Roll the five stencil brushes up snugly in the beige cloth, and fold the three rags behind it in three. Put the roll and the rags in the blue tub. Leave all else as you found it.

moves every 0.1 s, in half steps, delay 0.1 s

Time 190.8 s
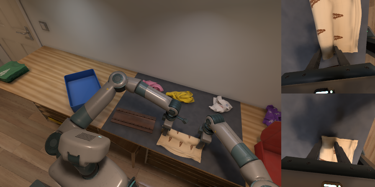C547 R601729353500600500461500408050e611651270 L550729374499600500461500408050e473646405

L498500502502500500500
R498500500500500500492 L498500502502500500491
hold
hold
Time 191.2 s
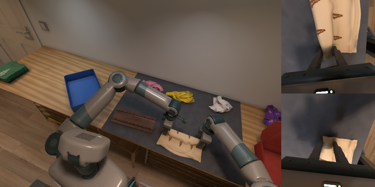C547 R601729353500600500461500408042e612651269 L550729374499600500461500408041e473646405

hold
R498498500500500500492 L498500502502500500492
hold
R498498500500500498492 L498500502500500500492
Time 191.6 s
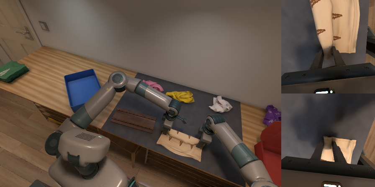C547 R601729353500600500461500408034e612651270 L550729374499600500461500408033e473646405

hold
hold
hold
R498500500500500500492 L498500502502500498492
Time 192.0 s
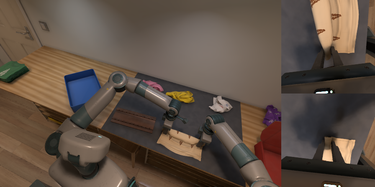C547 R601729353500600500461500408026e611651270 L550729374499600500461499408026e473647405

hold
hold
hold
R498498500500500500482 L498500502500500500491
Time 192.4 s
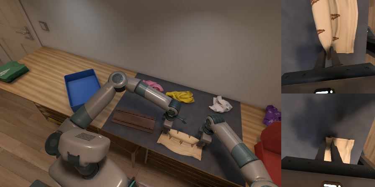C547 R601729353500600500461500408018e612651270 L550729374499600500460500408018e473646405

L498500502500500500491
L498502502500500500495
L498502502502500500495
R498500500
